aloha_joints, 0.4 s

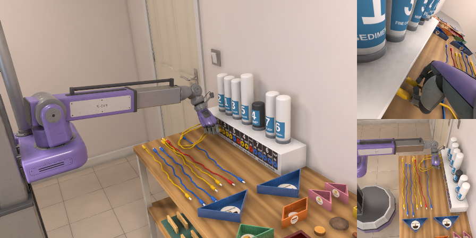R joints -8 80 213 -30 -78 109, 775 17 30, 18 15 -97, -2 -99 -16, 0, tips 17 36 104, 19 59 104, 7 36 86, -8 31 79, -18 32 70. Torso joints 707. Base. Camera -1 -1341 767, 37 85 -38, 89 -44 -11
[-0.141, 1.403, 0.213, -0.519, -1.366, 1.905, 0.00, 0.017, 0.036, 0.104, 0.019, 0.059, 0.104, 0.007, 0.036, 0.086, -0.008, 0.031, 0.079, -0.018, 0.032, 0.070, 0.707, 0.000, 0.000, 0.000]

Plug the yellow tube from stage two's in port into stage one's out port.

[-0.142, 1.403, 0.213, -0.520, -1.366, 1.905, 0.00, 0.017, 0.041, 0.104, 0.019, 0.061, 0.104, 0.007, 0.035, 0.086, -0.008, 0.032, 0.077, -0.018, 0.033, 0.071, 0.707, 0.000, 0.000, 0.000]
